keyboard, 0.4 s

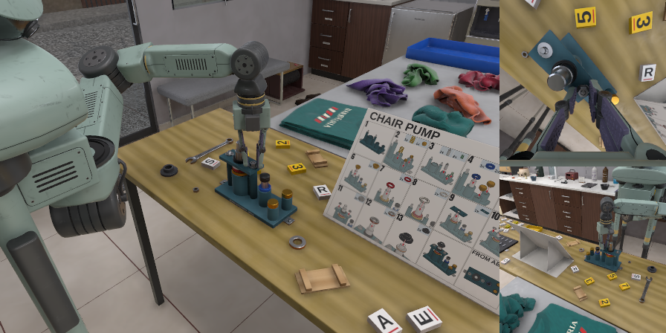R -4 463 755, 0 100 0, 100 0 6, 21. Base. Camera 598, -1 54 84, 100 2 0

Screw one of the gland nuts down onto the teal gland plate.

> q34 x9
